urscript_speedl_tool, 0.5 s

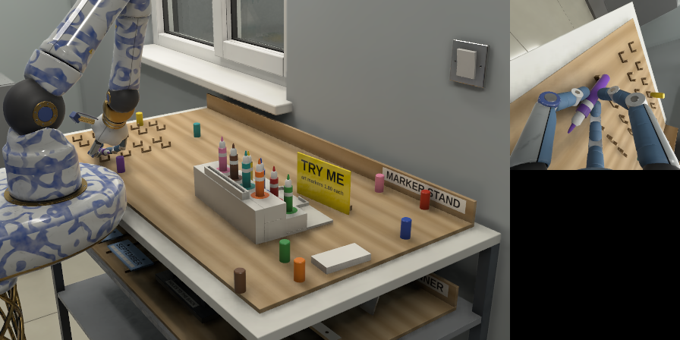R -412 572 1614, -39 71 58, 52 -35 78, 14, tips 0 -18 146, 12 6 144, -12 8 146. Base. Camera 612, -1 37 93, 100 2 0

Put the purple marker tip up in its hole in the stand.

speedl(in_tool([0.018, 0.039, -0.124, 0.11, -0.27, 0.34]), a=5)
rq_move(255)
set_thumb([0.000, -0.001, 0.000])
set_index([0.013, 0.004, 0.006])
set_middle([-0.007, -0.004, 0.003])
set_base([0.000, 0.000, 0.000])
